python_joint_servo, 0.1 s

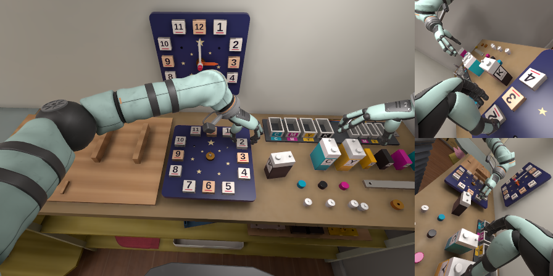R joints 36 83 -23 96 137 -82 -28, 474 -365 152, -1 -1 -100, 41 91 -1, 81, tips 13 -10 103, 17 88 105, 4 84 106. L joints 81 27 -69 78 110 -63 -13, 499 -83 84, 1 -2 -100, 1 100 -2, 38, tips 13 -14 104, 18 -64 105, 3 -65 106. Torso joints 225. Base. Head 3 44. Camera 151 2 541, 61 4 -79, 5 -100 -1
right.servo_j([0.634, 1.444, -0.406, 1.677, 2.383, -1.427, -0.481])
right.gripper.move(0.081)
right.move_thumb(0.013, -0.010, 0.103)
right.move_index(0.017, 0.088, 0.105)
right.move_middle(0.004, 0.084, 0.106)
left.servo_j([1.407, 0.464, -1.196, 1.368, 1.927, -1.098, -0.232])
left.gripper.move(0.038)
left.move_thumb(0.013, -0.014, 0.104)
left.move_index(0.018, -0.064, 0.105)
left.move_middle(0.003, -0.065, 0.106)
torso.move(0.225)
base.move(0.000, 0.000, 0.000)
head.move(0.049, 0.766)

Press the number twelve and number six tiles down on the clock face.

right.servo_j([0.636, 1.447, -0.406, 1.683, 2.384, -1.426, -0.475])
right.move_thumb(0.013, -0.008, 0.104)
right.move_index(0.017, 0.086, 0.105)
right.move_middle(0.004, 0.085, 0.105)
left.servo_j([1.409, 0.465, -1.195, 1.369, 1.929, -1.100, -0.230])
left.gripper.move(0.036)
left.move_thumb(0.013, -0.016, 0.104)
left.move_index(0.018, -0.062, 0.105)
left.move_middle(0.003, -0.062, 0.106)
head.move(0.050, 0.765)
